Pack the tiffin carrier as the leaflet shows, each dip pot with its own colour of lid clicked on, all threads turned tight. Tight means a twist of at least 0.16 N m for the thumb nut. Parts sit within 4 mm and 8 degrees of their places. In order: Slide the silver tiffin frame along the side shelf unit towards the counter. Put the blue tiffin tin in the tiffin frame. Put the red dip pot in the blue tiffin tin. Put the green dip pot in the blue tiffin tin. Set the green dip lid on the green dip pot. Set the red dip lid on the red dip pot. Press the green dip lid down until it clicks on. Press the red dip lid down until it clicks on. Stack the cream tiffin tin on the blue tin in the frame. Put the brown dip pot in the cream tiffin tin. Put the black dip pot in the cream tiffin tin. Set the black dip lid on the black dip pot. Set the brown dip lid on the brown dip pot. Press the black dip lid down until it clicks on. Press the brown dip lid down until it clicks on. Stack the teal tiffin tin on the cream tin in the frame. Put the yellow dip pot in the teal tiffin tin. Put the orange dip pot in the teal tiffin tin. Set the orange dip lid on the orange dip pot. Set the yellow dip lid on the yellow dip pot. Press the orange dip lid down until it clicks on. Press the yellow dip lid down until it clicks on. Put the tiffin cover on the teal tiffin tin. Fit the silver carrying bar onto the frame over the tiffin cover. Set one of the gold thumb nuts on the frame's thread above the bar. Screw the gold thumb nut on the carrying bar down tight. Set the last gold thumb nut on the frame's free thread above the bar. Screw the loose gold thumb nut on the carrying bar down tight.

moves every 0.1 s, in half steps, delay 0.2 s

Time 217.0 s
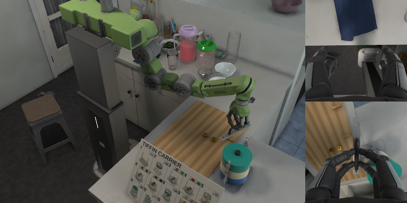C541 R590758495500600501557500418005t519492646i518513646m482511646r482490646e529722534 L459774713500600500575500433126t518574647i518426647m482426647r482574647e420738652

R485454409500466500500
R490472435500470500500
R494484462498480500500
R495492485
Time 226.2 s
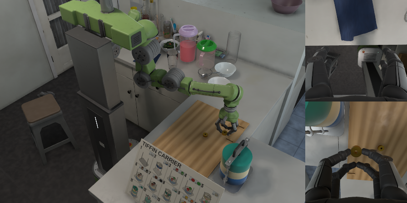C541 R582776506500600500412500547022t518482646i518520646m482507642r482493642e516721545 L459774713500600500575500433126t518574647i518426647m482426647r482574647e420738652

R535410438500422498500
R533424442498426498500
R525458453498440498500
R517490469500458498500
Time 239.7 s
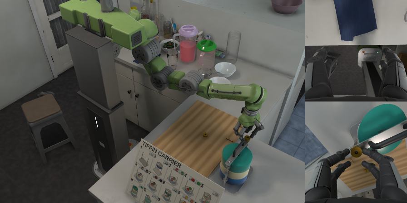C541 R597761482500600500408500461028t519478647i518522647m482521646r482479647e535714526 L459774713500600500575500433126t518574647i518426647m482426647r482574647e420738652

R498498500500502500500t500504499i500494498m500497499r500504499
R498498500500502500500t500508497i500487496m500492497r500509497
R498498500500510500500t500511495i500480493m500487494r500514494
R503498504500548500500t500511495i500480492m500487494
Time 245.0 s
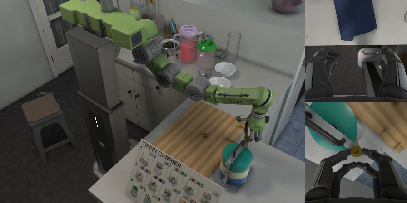C541 R603761477500600500521500598022t518482647i518520647m482507642r482494642e543719520 L459774713500600500575500433126t518574647i518426647m482426647r482574647e420738652

R496498501500500500500
hold
Rt500510497i500486495m500497499r500503499
Rt500503499i500495499m500499500r500501500
R496498503500490500500t500499500i500501500m500501500r500499500
R499498508500450500500t500499500m500501500r500499500
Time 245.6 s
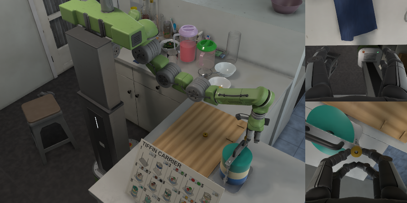C541 R603761476500600499526501596022t518482647i518520647m482507642r482494643e543719520 L459774713500600500575500433126t518574647i518426647m482426647r482574647e420738652

R498498514500406500500t500498500i500502500m500502500r500498500
R495498519500380500500t500498500i500502500m500503500r500497500
R491498520500376500500t500496500i500504500m500507501r500493501
R487498518500374500500t500498499i500503499m500510502r500489502
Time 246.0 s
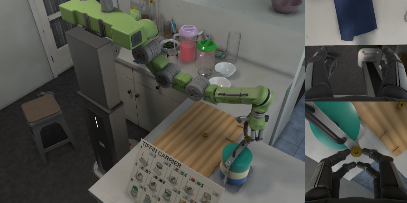C541 R603761478500600499482501598027t518479647i518522647m482509643r482492643e543719521 L459774713500600500575500433126t518574647i518426647m482426647r482574647e420738652

R484498515500374500500i500500499m500510503r500489503
R481498509500374500500m500508503r500491503
R479498507500374502500i500498500m500505502
R476498504500374502500m500503501r500497501
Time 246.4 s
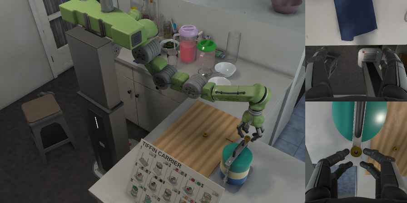C541 R601761482501600500407501538031t518477646i518524646m482519645r482481646e539717525 L459774713500600500575500433126t518574647i518426647m482426647r482574647e420738652

R478498500500384500500
R485496496502424500500
Rm500501500r500499500e496484501
hold
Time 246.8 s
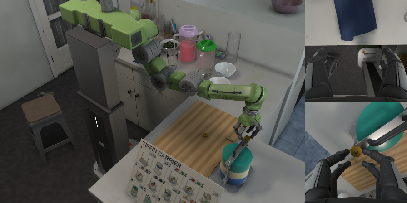C541 R597761482500600500406500467030t518477646i518523646m482522646r482478647e536715526 L459774713500600500575500433126t518574647i518426647m482426647r482574647e420738651

R498498500500500500500
hold
R496498501
Rt500502500i500498500m500498500r500503500
Rt500504500i500495500m500496500r500505500
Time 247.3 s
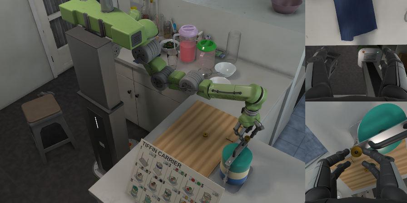C541 R597761482500600500408500461030t518477646i518523646m482523646r482477647e536713526 L459774713500600500575500433126t518574647i518426647m482426647r482574647e420738652

R498498500500502500500m500496500
R498498500t500504500i500499500m500496500r500505500
R498498500500504500500t500499500i500501500m500496500r500504500
Rt500502499i500496499m500498499r500503499
R498498500500510498500t500506498i500489497m500493498r500508497
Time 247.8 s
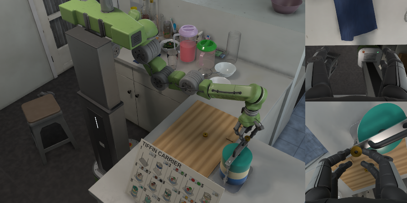C541 R597761482500600500408500462025t518480647i518521647m482519646r482482647e536713526 L459774713500600500575500433126t518574647i518426647m482426647r482574647e420738652

R504498501500548498500t500511496i500483494m500487495r500513494
R511498502500590500500t500511496i500482493m500487495r500513494
R516498499500616500500t500512496i500482494m500490496r500510496
R515498495500624500500r500505499
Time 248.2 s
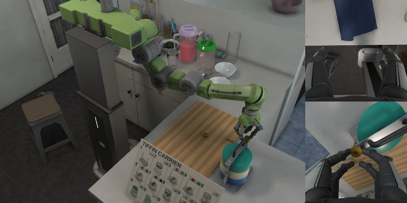C541 R597761482501600500403501475023t518481646i518520647m482512644r482490644e536714526 L459774713500600500575500433126t518574647i518426647m482426647r482574647e420738652

R515498490500626500500
R512498486500626500500
R508498485500626500500
R503498481498626500500
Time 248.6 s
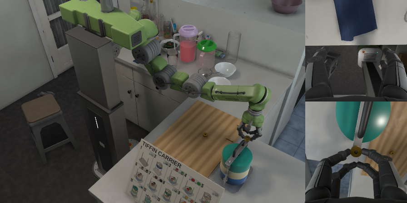C541 R601761481500600500418500557022t518482646i518519647m482507643r482495642e540717524 L459774713500600500575500433126t518574647i518426647m482426647r482574647e420738652

R501498480498626500500
R497498480500618498500
R494498487500576498500
R495498495500530500500
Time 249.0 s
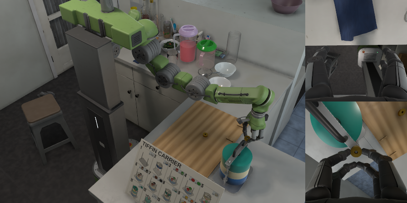C541 R603761477499600500503500600022t518482646i518519647m482507643r482495643e543719520 L459774713500600500575500433126t518574647i518426647m482426647r482574647e420738652

hold
R496498501
hold
hold
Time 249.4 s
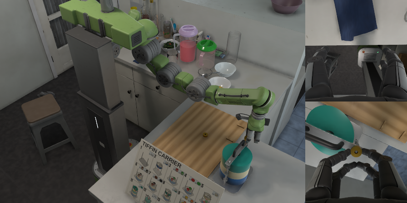C541 R603761476499600500526500596022t518482646i518520647m482507643r482495643e543719520 L459774713500600500575500433126t518574647i518426647m482426647r482574647e420738652

Rt500509497i500486495m500496498r500503498
R496498501500490498500t500503499i500495498m500499499r500501499
R497498509500450498500t500499500i500501500m500501500r500499500
R498498514500406500500t500499500i500501500m500501500r500499500
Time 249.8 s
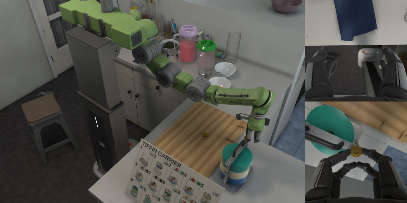C541 R603761476500600500524500597023t518482646i518520647m482508643r482495642e543719520 L459774713500600500575500433126t518574647i518426647m482426647r482574647e420738652

R495498519500382500500t500498500i500501500m500502500r500498500
R491498520500376500500t500498500i500502500m500502500r500497500
R487498518500374500500t500496500i500503500m500504501r500496501
R484498515500374500500m500503501
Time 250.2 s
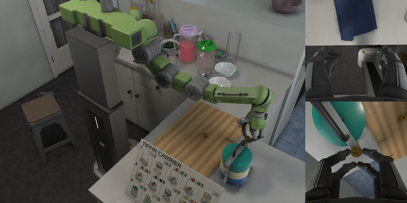C541 R602761480500600500451500587027t518479646i518522647m482510643r482493642e541719523 L459774713500600500575500433126t518574647i518426647m482426647r482574647e420738652

R482498511500374500500t500499500i500501500m500506501r500494501
R479498507500374500500i500499499m500508502r500490502
R478498503500374500500m500508502r500490502
R478498500500382500500m500507502r500492502
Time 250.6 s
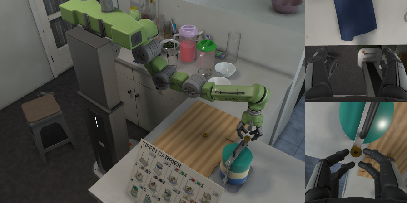C541 R599761482500600500401500516032t518477646i518524647m482515644r482486644e538717525 L459774713500600500575500433126t518574647i518426647m482426647r482574647e420738651

R486498498500424500500r500495502
R491498497500470500500m500503501
Rr500498501
Re502488498
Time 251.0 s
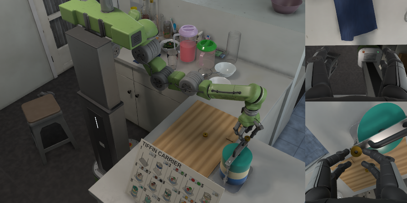C541 R597761482500600500408500461031t518477647i518523646m482522646r482478646e535715526 L459774713500600500575500433126t518574647i518426647m482426647r482574647e420738651

hold
hold
Rt500503500i500498500m500498500r500503500
R498498500500502500500t500505500i500496500m500496500r500505500
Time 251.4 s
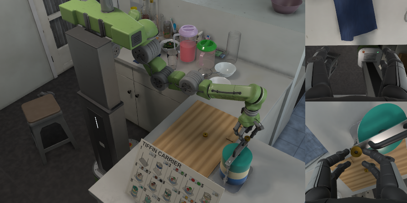C541 R597761482500600500408500461031t518477647i518523646m482522646r482478647e535714526 L459774713500600500575500433126t518574647i518426647m482426647r482574647e420738652

R498498500
R498498500500502500500t500505500i500496500m500496500r500505500
R496498501500502500500t500499500i500501500m500495500
R498498500500510500500t500504498i500494498m500495498r500505498
R504498501500550500500t500509497i500487496m500490496r500510496
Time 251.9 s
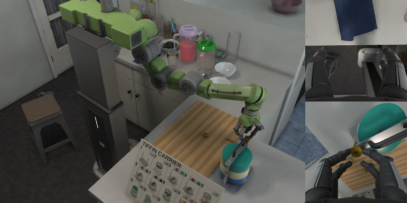C541 R597761482500600500407500462025t518481647i518521647m482518646r482483647e535714526 L459774713500600500575500433126t518574647i518426647m482426647r482574647e420738652

R512498500500592500500t500513495i500483494m500487494r500514494
R516498499500616498500
R515498495500624498500t500513495i500483494m500493497r500508497
R513496490500626500500m500495499r500505498
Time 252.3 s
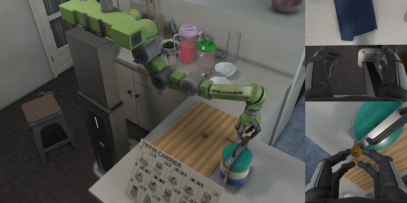C541 R599761482500600500400500505022t518482646i518520646m482507642r482494642e538716525 L459774713500600500575500433126t518574647i518426647m482426647r482574647e420738652

R512496486500626500500t501512496
R508496485500626500500
R503496481498626498500
R499498480498626498500
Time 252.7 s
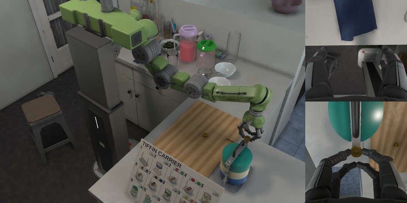C541 R602761480500600500441500581022t518482646i518520646m482507643r482494642e542718523 L459774713500600500575500433126t518574647i518426647m482426647r482574647e420738652

R495498481500618500500
R494498489500576500500
R495496495500530500500
hold
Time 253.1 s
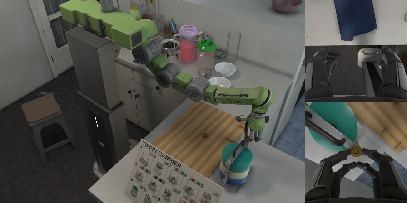C541 R603761477500600500513500599022t519482647i518520646m482507643r482494642e543719521 L459774713500600500575500433126t518574647i518426647m482426647r482574647e420738652

hold
Rt500509497i500487496m500496499r500504499
R496498503500490500500t500503499i500495499m500499500r500501500
R497498509500450500500t500499500i500501500m500501500r500499500
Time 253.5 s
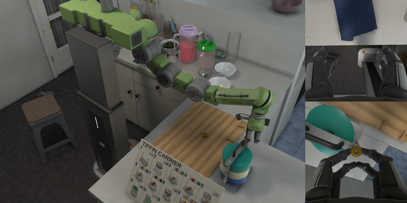C541 R603761476500600500526500596022t519482646i518520646m482507643r482494643e543719520 L459774713500600500575500433126t518574647i518426647m482426647r482574647e420738652

R496498515500406500500t500499500i500501500
R495498519500380500500t500498500i500502500m500502500r500498500
R491498520500374500500t500498500i500502500m500503500r500498500
R487498518500374500500t500496500i500503500m500504500r500496500
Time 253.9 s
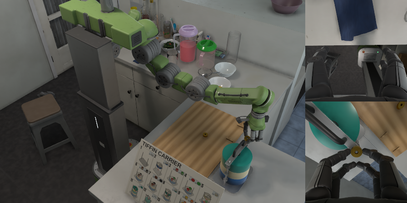C541 R603761479500600500472500596027t519480647i518523647m482508643r482493643e542719522 L459774713500600500575500433126t518574647i518426647m482426647r482574647e420738652

R484498515500374500500t500498500m500505501r500495501
R482498511500374500500i500501500m500508502r500491502
R479498507502374500500i500498500m500509503r500490503
R476498504502376500500m500508502r500491502
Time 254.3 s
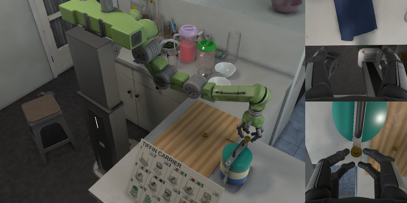C541 R601761482500600499412501548032t519477647i518525647m482512644r482489643e540718524 L459774713500600500575500433126t518574647i518426647m482426647r482574647e420738652

R478498500500384500500m500506502
R486498498500424500500m500504501r500496501
R494498499500468500500
hold
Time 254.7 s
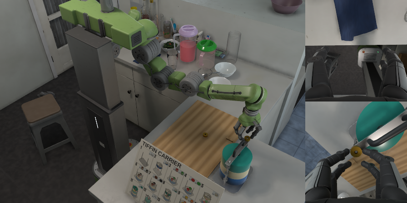C541 R597761482500600500407500464030t519477647i518523647m482522647r482479646e535715526 L459774713500600500575500433126t518574647i518426647m482426647r482574647e420738651

hold
R496498501500502500500t500503500i500497500m500497500r500503500
R496496501500504500500t500506500i500494500m500495500r500505500
Rm500495500
R498498500500502500500t500503500i500499500m500495500r500505500
